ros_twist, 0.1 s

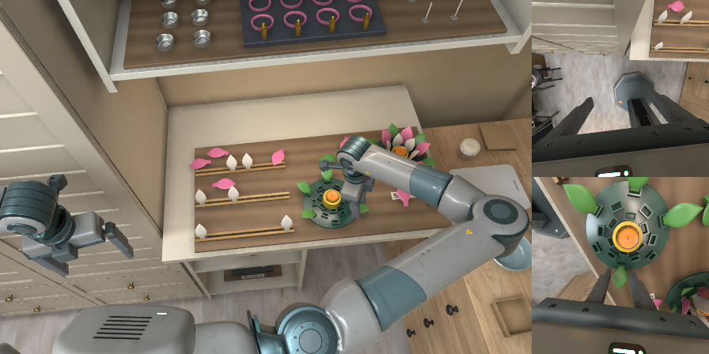R 414 -533 56, -14 -15 -98, 77 -64 -1, 43. L 343 139 322, 0 0 -100, 0 -100 0, 128. Base. Camera -17 -174 1120, 50 -10 -86, -26 -97 -4

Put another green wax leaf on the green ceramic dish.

right_twist: {linear: {x: 0.003, y: 0.007, z: 0.029}, angular: {x: 0.00, y: 0.00, z: 0.00}}
right_gripper: {position: 0.043}
left_twist: {linear: {x: 0.000, y: 0.000, z: 0.000}, angular: {x: 0.00, y: 0.00, z: 0.00}}
left_gripper: {position: 0.128}
cmd_vel: {linear: {x: 0.000, y: 0.000}, angular: {z: 0.00}}
